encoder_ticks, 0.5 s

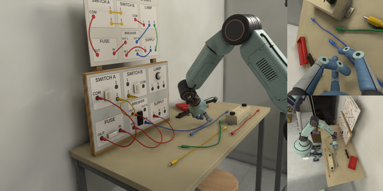R joints 9 17 110 120 -51 127, 434 -248 43, -1 -71 -70, 1 70 -71, 26, tips 0 28 102, 15 8 146, -15 8 146. Torso joints 92. Base. Camera -84 804 425, 65 -73 -21, -75 -66 -6
2150,2244,3303,3411,1463,3489,26,0,28,102,15,8,146,-15,8,146,92,0,0,2048

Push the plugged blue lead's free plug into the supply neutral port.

2188,2260,3302,3385,1499,3485,25,0,28,102,15,8,146,-15,8,146,92,0,0,2048
